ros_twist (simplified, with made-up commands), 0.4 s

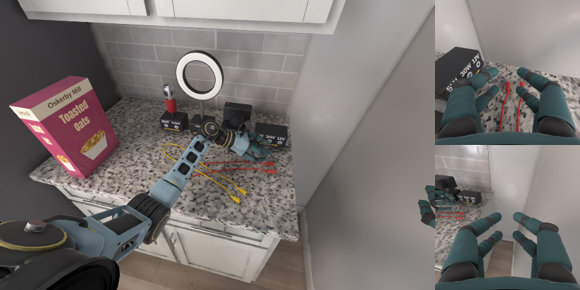R 497 -283 221, 89 31 -32, 35 -93 7, 18, tips 19 -17 131, 19 17 131, -19 17 131, -19 -17 131. L 633 88 80, 42 -81 -40, -89 -46 -1, 29, tips 18 23 131, 19 -23 131, -19 -23 131, -19 23 131. Base. Camera 128 35 554, 66 32 -68, 43 -90 0

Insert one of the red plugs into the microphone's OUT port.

right_twist: {linear: {x: 0.000, y: 0.000, z: 0.000}, angular: {x: 0.00, y: 0.00, z: 0.00}}
right_gripper: {position: 0.018}
right_thumb: {thumb_x: 0.000, thumb_y: 0.000, thumb_z: 0.000}
right_index: {index_x: 0.000, index_y: 0.000, index_z: 0.000}
right_middle: {middle_x: 0.000, middle_y: 0.000, middle_z: 0.000}
right_ring: {ring_x: 0.000, ring_y: 0.000, ring_z: 0.000}
left_twist: {linear: {x: 0.009, y: -0.020, z: -0.039}, angular: {x: 0.00, y: 0.00, z: 0.00}}
left_gripper: {position: 0.018}
left_thumb: {thumb_x: 0.000, thumb_y: -0.015, thumb_z: 0.000}
left_index: {index_x: 0.000, index_y: 0.013, index_z: 0.000}
left_middle: {middle_x: 0.000, middle_y: 0.015, middle_z: 0.000}
left_ring: {ring_x: 0.000, ring_y: -0.013, ring_z: 0.000}
cmd_vel: {linear: {x: 0.000, y: 0.000}, angular: {z: 0.000}}
